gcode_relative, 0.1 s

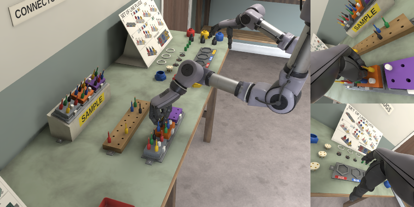R 514 -233 142, 23 0 -97, 97 -10 23, 96, tips 15 -12 123, 26 105 124, 5 106 125, -16 106 122, -40 102 103. L 454 382 51, -13 16 -98, -77 -64 0, 3, tips 15 -37 124, 21 -54 125, 5 -56 126, -12 -43 56, -28 -40 51. Base. Camera -78 1185 786, 47 -68 -56, -82 -57 0

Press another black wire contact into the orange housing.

T2 G91 G1 X0.1 Y0.2 Z-0.9 A0.0 B0.0 C0.0 S4.2
